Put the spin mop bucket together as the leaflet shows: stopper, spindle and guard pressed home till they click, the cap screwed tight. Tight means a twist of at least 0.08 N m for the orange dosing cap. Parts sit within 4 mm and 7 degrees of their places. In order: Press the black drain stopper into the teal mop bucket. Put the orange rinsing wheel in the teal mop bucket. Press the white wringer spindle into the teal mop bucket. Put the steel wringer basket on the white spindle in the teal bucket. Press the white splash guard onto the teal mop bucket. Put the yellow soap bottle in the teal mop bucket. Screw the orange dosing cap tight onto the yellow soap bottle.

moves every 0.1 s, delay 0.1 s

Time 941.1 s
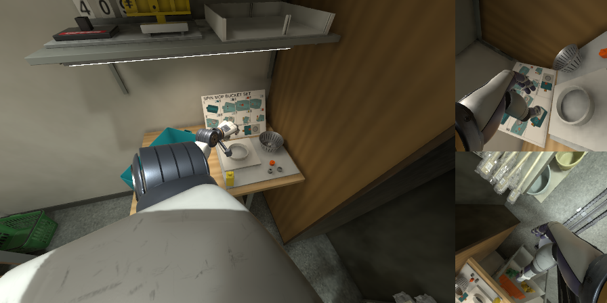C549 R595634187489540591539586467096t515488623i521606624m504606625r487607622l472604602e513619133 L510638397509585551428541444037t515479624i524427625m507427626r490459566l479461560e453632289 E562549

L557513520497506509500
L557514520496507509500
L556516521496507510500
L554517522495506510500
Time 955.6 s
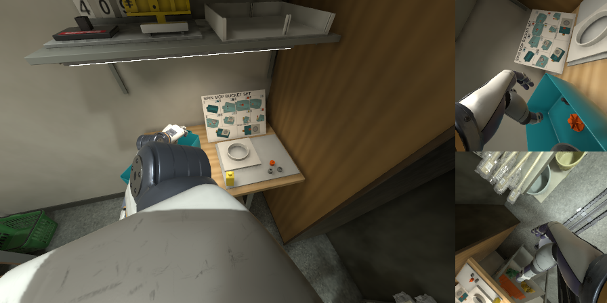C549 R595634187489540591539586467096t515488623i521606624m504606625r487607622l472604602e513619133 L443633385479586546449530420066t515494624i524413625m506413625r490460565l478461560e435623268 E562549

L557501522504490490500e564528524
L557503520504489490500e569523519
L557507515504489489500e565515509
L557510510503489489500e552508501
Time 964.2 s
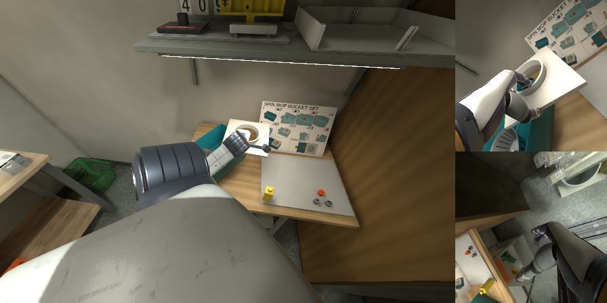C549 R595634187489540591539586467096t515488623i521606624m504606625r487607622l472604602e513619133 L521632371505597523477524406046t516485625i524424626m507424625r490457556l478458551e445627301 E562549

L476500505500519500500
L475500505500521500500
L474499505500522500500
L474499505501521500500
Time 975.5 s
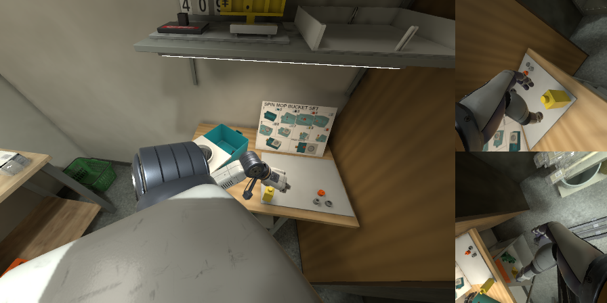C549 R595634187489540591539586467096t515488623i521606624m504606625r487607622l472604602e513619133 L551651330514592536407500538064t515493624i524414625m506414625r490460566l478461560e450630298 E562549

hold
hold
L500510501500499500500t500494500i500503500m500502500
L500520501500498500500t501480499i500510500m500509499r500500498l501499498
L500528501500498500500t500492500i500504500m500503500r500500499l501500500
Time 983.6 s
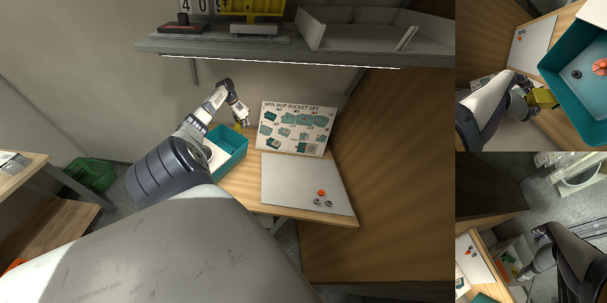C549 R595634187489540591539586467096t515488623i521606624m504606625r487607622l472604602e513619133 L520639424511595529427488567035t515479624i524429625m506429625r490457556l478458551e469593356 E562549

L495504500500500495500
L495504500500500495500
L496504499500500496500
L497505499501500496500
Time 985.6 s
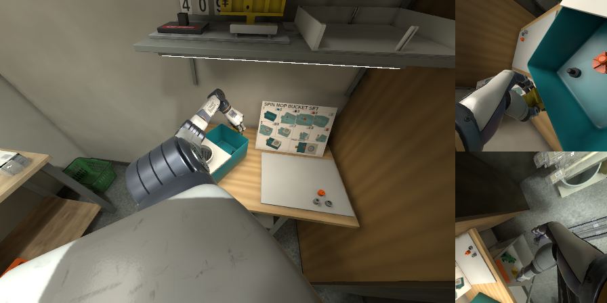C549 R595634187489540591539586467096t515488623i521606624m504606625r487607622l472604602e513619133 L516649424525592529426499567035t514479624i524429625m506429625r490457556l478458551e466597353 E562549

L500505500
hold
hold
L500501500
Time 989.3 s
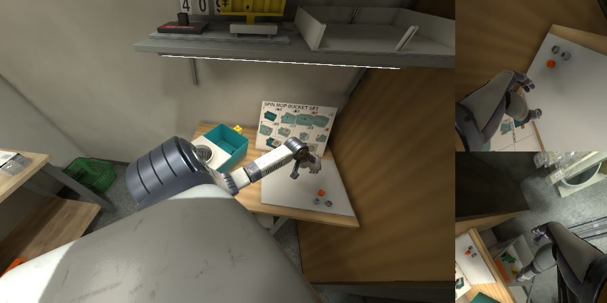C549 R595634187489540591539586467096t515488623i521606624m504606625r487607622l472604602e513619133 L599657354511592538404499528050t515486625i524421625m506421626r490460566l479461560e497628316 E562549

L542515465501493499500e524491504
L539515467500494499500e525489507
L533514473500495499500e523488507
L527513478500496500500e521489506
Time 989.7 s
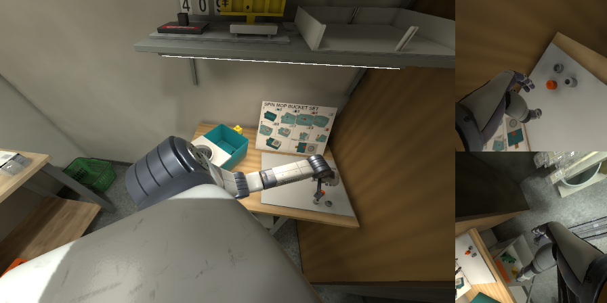C549 R595634187489540591539586467096t515488623i521606624m504606625r487607622l472604602e513619133 L615663341508591540402500519050t515486625i524421625m506421626r490460566l479461560e507625315 E562549

L518514486500497499500e514491505
L509514493e507495502
L502510498
L500504499
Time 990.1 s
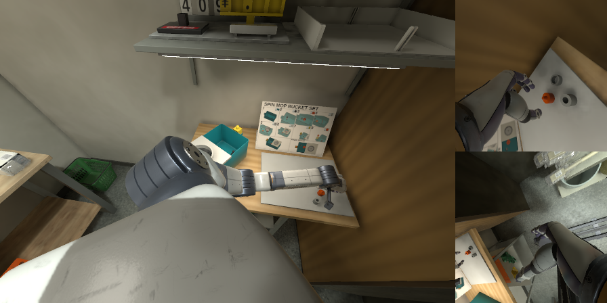C549 R595634187489540591539586467096t515488623i521606624m504606625r487607622l472604602e513619133 L622668336506591540401500516050t515486625i524421625m506421626r490460566l479461560e513621317 E562549

hold
hold
hold
L501509501t500497500i500502500m500502500
L501518501t500490499i499505500m500505499r500500498l500499499
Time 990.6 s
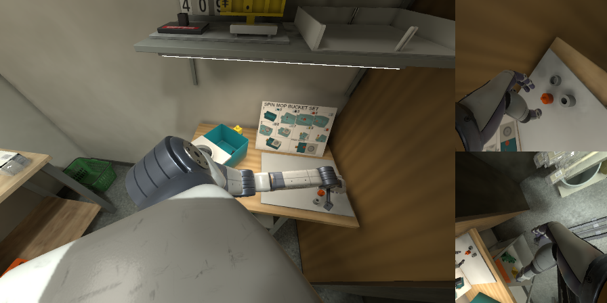C549 R595634187489540591539586467096t515488623i521606624m504606625r487607622l472604602e513619133 L622669336507591540401500516050t515486625i524421625m506421626r490460566l479461560e513622317 E562549

L501524500500500501500t500496500i500502500m500502500r500499500l500499500
L501523500t500489498i500506499m500506499r500499498l500500498
L501520500t500503500i500499500m500499500r500500501l500500501
L500515500i500499500m500499500
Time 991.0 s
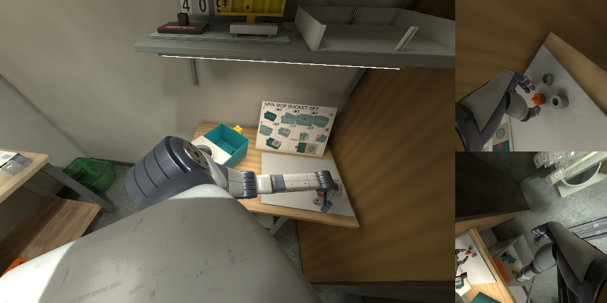C549 R595634187489540591539586467096t515488623i521606624m504606625r487607622l472604602e513619133 L622678336506591540401499516036t515477624i524426625m506426625r490459565l479461558e515622315 E562549

L500508500
hold
hold
Lt500495500i500505500m500505500
hold
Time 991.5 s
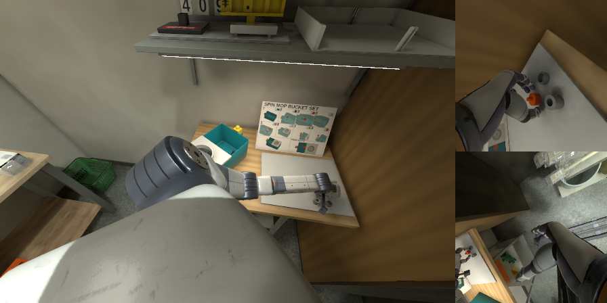C549 R595634187489540591539586467096t515488623i521606624m504606625r487607622l472604602e513619133 L622681336506591540401500516043t515482624i524424625m506424625r490460566l478461560e516622314 E562549

hold
L499501500t500497500i500505500m500505500
Lt500497500
Lt500497500i500505500m500505500
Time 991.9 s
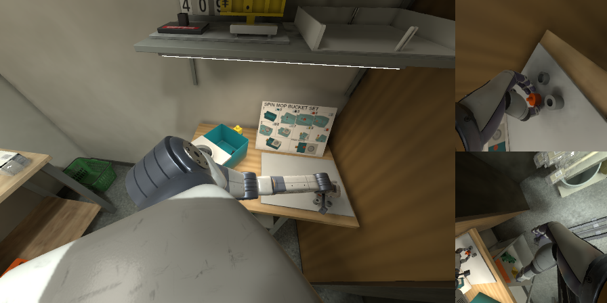C549 R595634187489540591539586467096t515488623i521606624m504606625r487607622l472604602e513619133 L622681336506591540401500516033t515477624i523429625m506429625r490460566l478461560e516622314 E562549

Lt500497500i500505500m500505500
Lt500496500i500505500m500505500
L500499500t500501500i500505500m500499500
L499489501i500503500m500499500
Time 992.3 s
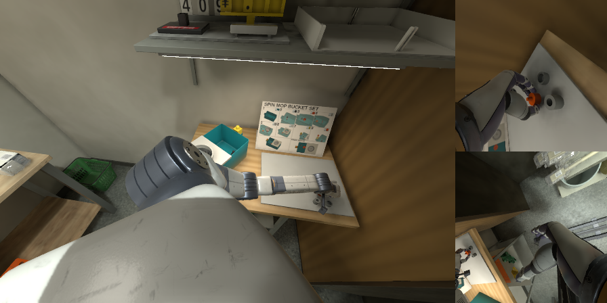C549 R595634187489540591539586467096t515488623i521606624m504606625r487607622l472604602e513619133 L622681336506591540401500516026t515475624i523434626m506434626r490460566l478461560e515622314 E562549

L497478503500499500500t500493499i500502499m500504499r500500499l500500499
L489469510500495499500t501486497i500504498m500507498r500500497l501500497
L480467518500490499500t501490498i500502499m500505499
L469470527500485500500t501490498i499504499m500505498r500500497
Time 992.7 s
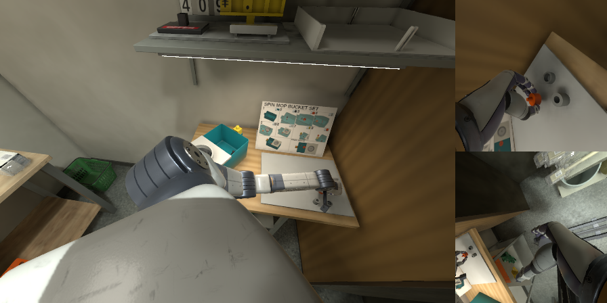C549 R595634187489540591539586467096t515488623i521606624m504606625r487607622l472604602e513619133 L620674337506591540401500514024t515474624i524436625m506435625r490460565l478461559e513622316 E562549

L462475534500482500500t501489498i499505499m500506498r500500497l501500498
L457480537500480500500t501488497i499506498m500507497l500500498
L456480538500480499500t501486496i499507498r500500497l500500498
L457480538500480499500t501484496i499508498m499508497r500500497l500500498
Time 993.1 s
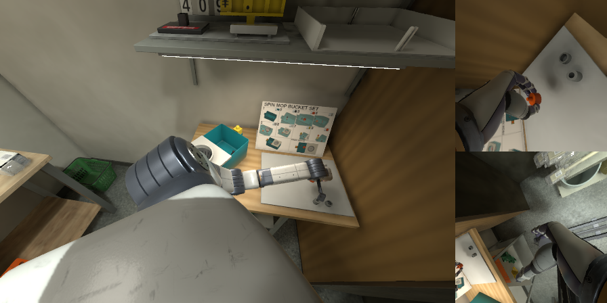C549 R595634187489540591539586467096t515488623i521606624m504606625r487607622l472604602e513619133 L606663349497591540400501491024t516474624i524436625m506435625r490460561l479460556e502625319 E562549

L456480539500479500500t501483495l500499498
L457481538499479500500r500499498l500499498
L457482537499480500500m500508497r500499498l500499498
L456482539500480500500
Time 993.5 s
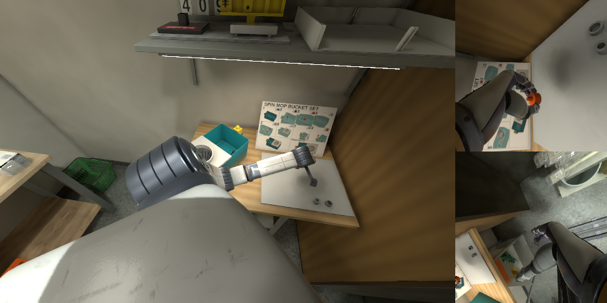C549 R595634187489540591539586467096t515488623i521606624m504606625r487607622l472604602e513619133 L589656364488592538407502465023t516473624i524436625m506435625r490460558l479460553e493626322 E562549

L455483539500479500500
L456483539500479500500r499499499l500499499
L456483538500479500500
L456483539500479500500
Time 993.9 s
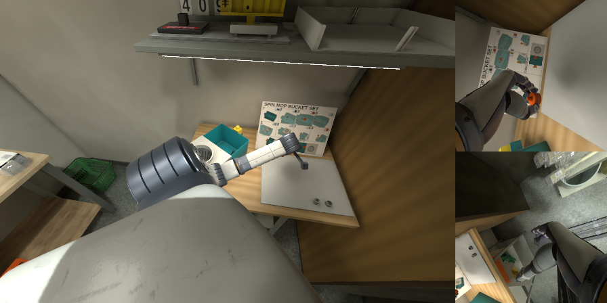C549 R595634187489540591539586467096t515488623i521606624m504606625r487607622l472604602e513619133 L572649379479592532420503440023t516473624i524436625m506435625r490459557l478459552e486625325 E562549

L456484539500480499500t500489497i499506498m500506498r500498499
L455485540500479500500
L455485539500479500500
L456485539500479500500t500488497e492491514
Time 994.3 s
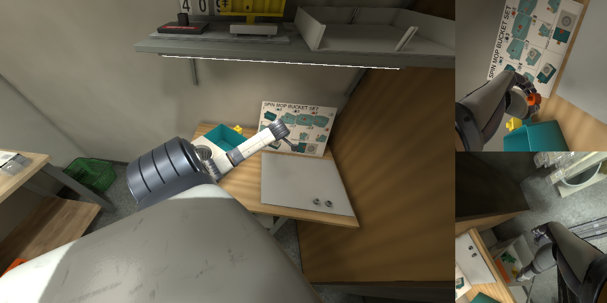C549 R595634187489540591539586467096t515488623i521606624m504606625r487607622l472604602e513619133 L554642394472593525440503420023t516474624i524436625m506435625r490457556l478458551e481623328 E562549

L455486539500480499500
L455487540500480500500
L455487539500480500500
L458487537500481500500
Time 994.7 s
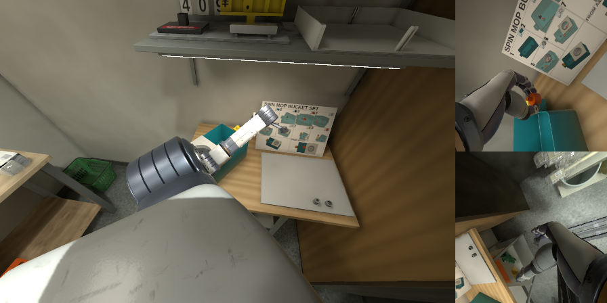C549 R595634187489540591539586467096t515488623i521606624m504606625r487607622l472604602e513619133 L536637409467593516464503407023t515474624i524436625m506435625r490457556l478458551e479619334 E562549

L461489533500482499500
L470496526500485500500t501488497
L478503519500489500500
L487510511500494500500
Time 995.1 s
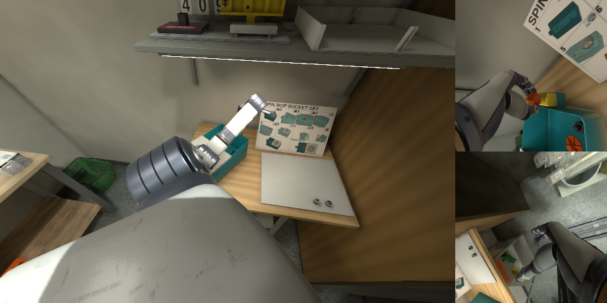C549 R595634187489540591539586467096t515488623i521606624m504606625r487607622l472604602e513619133 L521633422465593507488503401023t515474624i524436625m506435625r490457556l478458551e479615339 E562549

L494514505
L499511501
L500506500
hold
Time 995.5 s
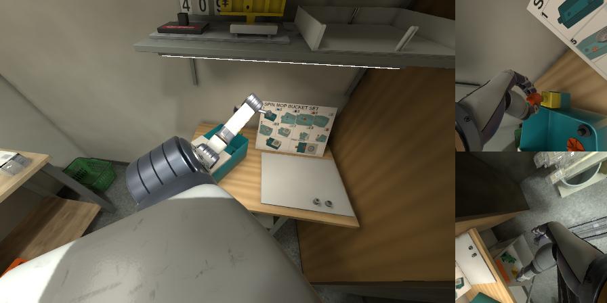C549 R595634187489540591539586467096t515488623i521606624m504606625r487607622l472604602e513619133 L517637425465594505493502400023t515474624i524436625m506435625r490457556l478458551e479615339 E562549

hold
hold
L500501500501500501500
L500503500
L501505500
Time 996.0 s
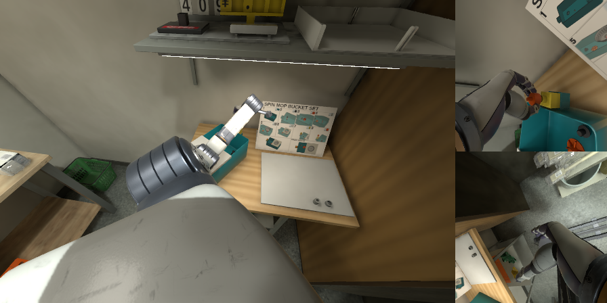C549 R595634187489540591539586467096t515488623i521606624m504606625r487607622l472604602e513619133 L517638425464593505493503400023t515474624i524436625m506435625r490457556l478458551e478615339 E562549

L501506500500500501500
L501506500
L500506500500500501500
L500506500
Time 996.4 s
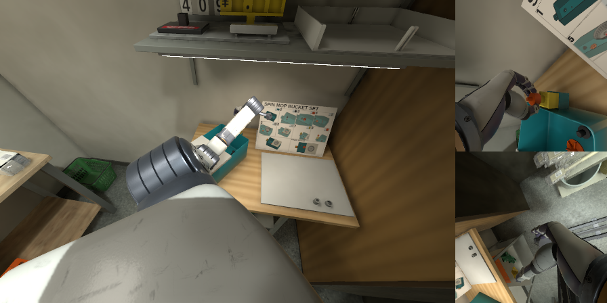C549 R595634187489540591539586467096t515488623i521606624m504606625r487607622l472604602e513619133 L517640425463593506493503400023t515474624i524436625m506435625r490457556l478458551e479615338 E562549

L500506500
L500506500
L500506500
L500505500
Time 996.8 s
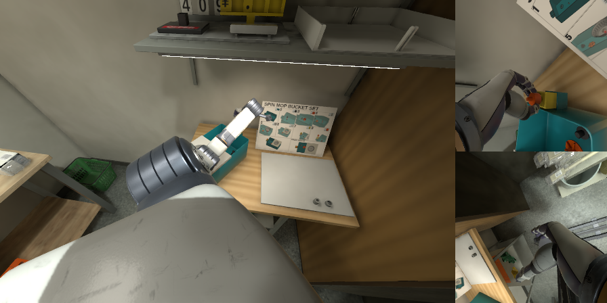C549 R595634187489540591539586467096t515488623i521606624m504606625r487607622l472604602e513619133 L517642425463593506493503400023t515474624i524436625m506435625r490457556l478458551e479616338 E562549

hold
L500500500t502486496i499507498m500507497
hold
Lt502486497
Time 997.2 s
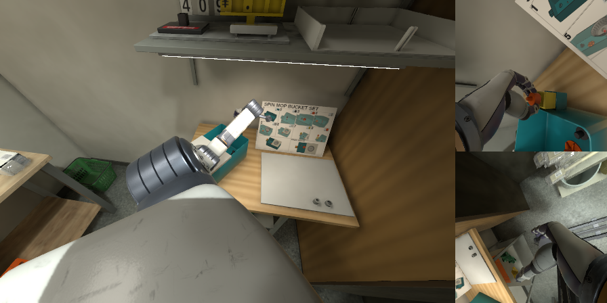C549 R595634187489540591539586467096t515488623i521606624m504606625r487607622l472604602e513619134 L517643425463593506493503400023t515473624i524436625m506435625r490457556l478458551e479616338 E562549

hold
hold
hold
L500500500t501492498i499504499m500504499
Lt500499500i500501500m500501500
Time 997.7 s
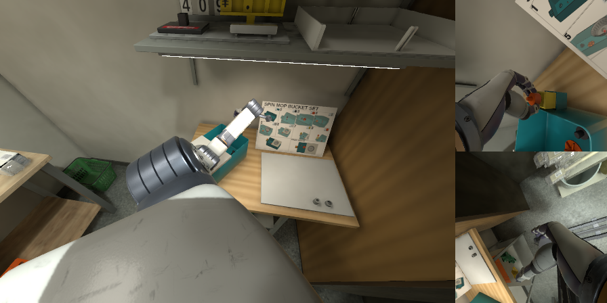C549 R595634187489540591539586467096t515488623i521606624m504606625r487607622l472604602e513619133 L518643425463593506493503400024t515474624i524436625m506435625r490457556l478458551e479616338 E562549

Lt500502500i500498500m500498500
L500500500500496499500t500504500i500496500m500496500
L498500501501478493500t500505500i500493500m500493500r500501501l500501501
L497500503501458486500i500493500r500501502l500500503
L497500502504445482500t500502500i500496500r500502506l501502505
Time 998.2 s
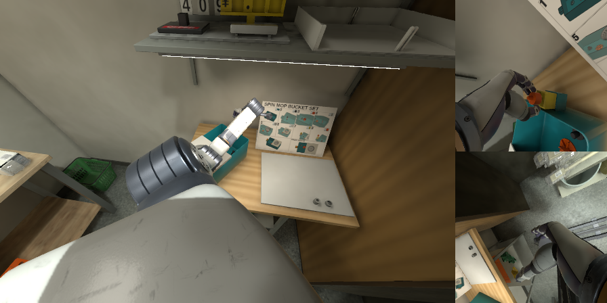C549 R596634187489540591539586467096t515488623i521606624m504606625r487607622l472604602e513619133 L517643425468595500511504401034t515478624i524430625m506429625r490457556l478459552e482616338 E562549

L498499501506443483500m500499500r500501504l501501503
L497499499510442485500r500503504l501502505
L497499499512441488500r500501505
L498500498510441493500
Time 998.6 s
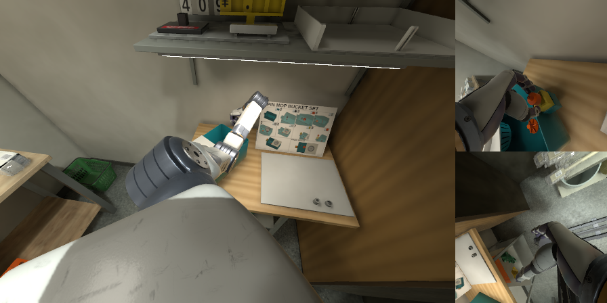C549 R595634187489540591539586467096t515488623i521606624m504606625r487607622l472604602e513619133 L517643425494600494577501436037t515479624i524428625m506427625r490460562l479461557e498612339 E562549

L499499499505445498500r500499503l500500502
L501499500502463500500
L500499500500484501500
hold
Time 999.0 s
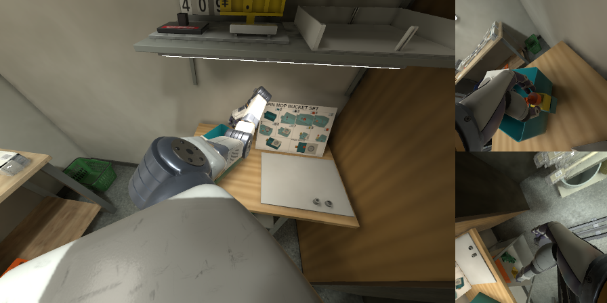C549 R595634187489540591539586467096t515488623i521606624m504606625r487607622l472604602e513619133 L517643425500600500600500492037t515479624i524428625m506427625r490460566l478461560e510599345 E562549

hold
hold
Lt500495500i500505500m500505500
hold
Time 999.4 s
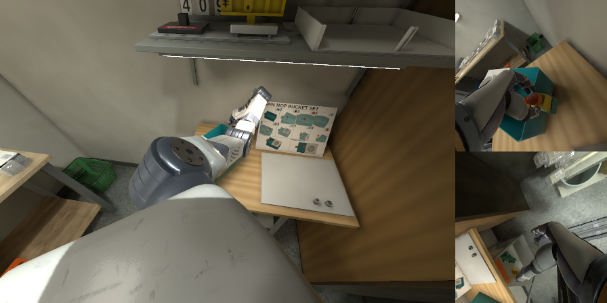C549 R595634187489540591539586467096t515488623i521606624m504606625r487607622l472604602e513619133 L517642425500600500600500493037t515479624i524428625m506427625r490460566l478461560e511598346 E562549

Lt500495500i500505500m500505500
Lt500496500i500505500m500505500
L500500500t500496500i500505500m500505500
Lt500501500i500503500m500505500
